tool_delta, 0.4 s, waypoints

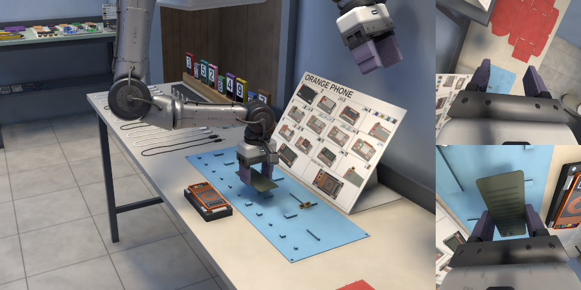R 103 582 1107, 0 100 0, -87 0 -49, 59. L 304 205 844, 37 83 -42, -76 1 -65, 63. Base. Camera 645, 0 41 91, 100 0 0

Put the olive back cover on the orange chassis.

R479609498500500504497 L500500500500500499500 B500500500
